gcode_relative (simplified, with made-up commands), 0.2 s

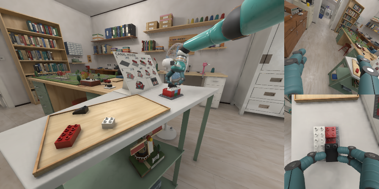R 452 -626 64, 6 36 -93, 99 -12 2, 25, tips 0 -21 130, 12 21 131, -12 21 131. L 155 416 380, 93 1 -37, 15 -92 37, 126, tips 0 75 145, 12 -74 147, -12 -74 147. Base. Head -45 19. Camera 168 -66 203, 67 -67 -32, -71 -71 0

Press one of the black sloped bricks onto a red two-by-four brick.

T1 G91 G1 X0.0 Y0.0 Z-2.3 A0.0 B0.0 C0.0 S10.3
